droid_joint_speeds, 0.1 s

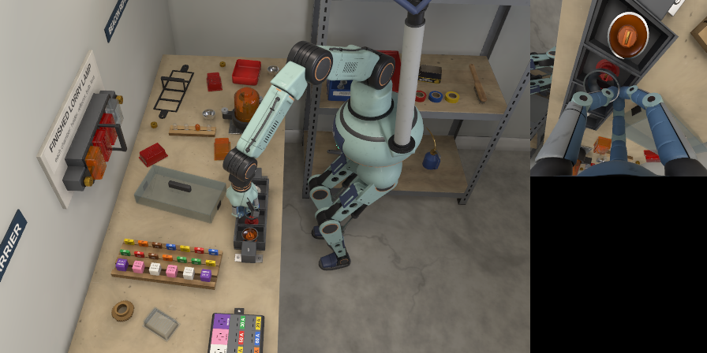R joints -39 48 73 -11 57 55, 457 368 72, -1 -10 -99, 99 -17 1, 0, tips 0 -8 146, 6 4 146, -6 4 146. Torso joints 271. Base. Camera 506 1306 1323, -8 -65 -76, -99 12 0

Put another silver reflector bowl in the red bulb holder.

[0.12, 0.13, -0.11, 0.37, -0.02, -0.34, 1.00, 0.000, 0.000, 0.000, 0.000, 0.000, 0.000, 0.000, 0.000, 0.000, 0.000, 0.000, 0.000, 0.00]
